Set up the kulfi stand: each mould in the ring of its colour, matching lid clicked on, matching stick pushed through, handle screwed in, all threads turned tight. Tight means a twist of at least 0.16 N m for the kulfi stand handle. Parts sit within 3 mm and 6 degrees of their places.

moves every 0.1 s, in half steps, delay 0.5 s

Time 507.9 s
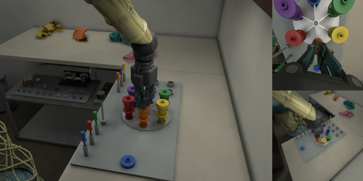C531 R508622431501600499584499446011e448484366

R498484501e495494497
Re499496498
hold
R500500500
hold
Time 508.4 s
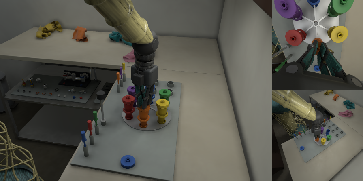C531 R508620431500600500584500446011e447483363

hold
hold
hold
R498506501
R498512501
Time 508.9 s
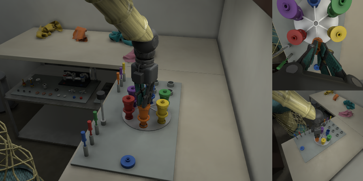C531 R508619430500600499584500446011e446483363

R498512501
R500506500500500500519
hold
hold
hold
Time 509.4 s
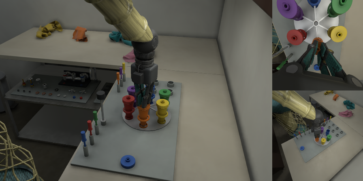C531 R508621430500600499584500446011e447484364

hold
hold
R498482501
R498468497
R489472473
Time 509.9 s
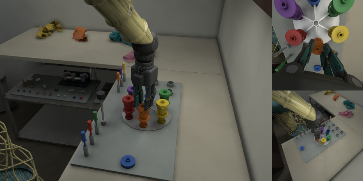C531 R508622430500600499584500446030e447484364

R482490445
R475510420e472502433
R471526408e473510430
R469534402e472514428
R469536405
R469540405
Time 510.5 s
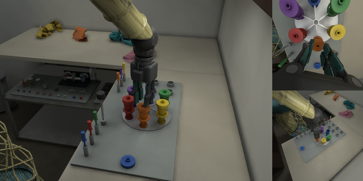C531 R507617426500600499584499446030e443481358

R471544408
R475546420e482522451
R480546439
R490536467
R494526487
